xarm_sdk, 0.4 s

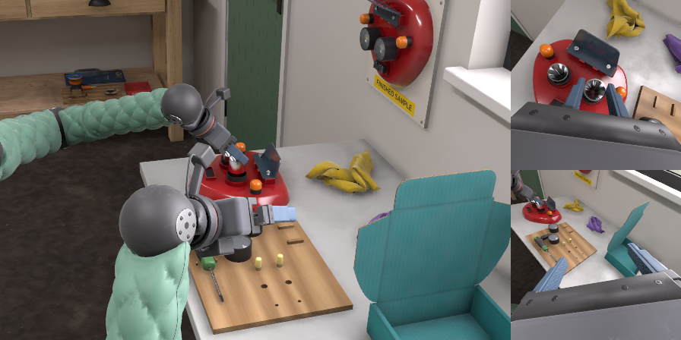R 653 8 1091, 44 79 -43, 87 -26 42, 110. L 549 609 887, 54 41 -74, 61 -79 0, 39. Camera 741 -808 1608, -9 88 -47, 99 12 4
right.set_servo_cartesian([653.3, 7.7, 1091.1, 135.8, -53.4, 111.6])
right.set_gripper_position(850)
left.set_servo_cartesian([549.2, 608.6, 886.8, -180.0, -42.6, 37.4])
left.set_gripper_position(304)

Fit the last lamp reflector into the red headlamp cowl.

right.set_servo_cartesian([653.0, 7.7, 1091.2, 135.8, -53.4, 111.6])
left.set_servo_cartesian([549.3, 609.9, 882.4, -180.0, -42.6, 37.3])
left.set_gripper_position(267)
